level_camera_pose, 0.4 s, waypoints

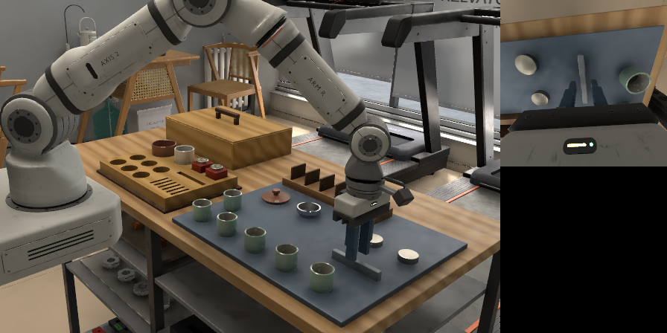R 215 501 885, 0 100 0, -75 1 -66, 28. Base. Camera 554, 1 35 94, 100 -2 0
R554625471500600500425501434028 B500500500

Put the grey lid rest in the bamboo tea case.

R554630471500600500424500435020
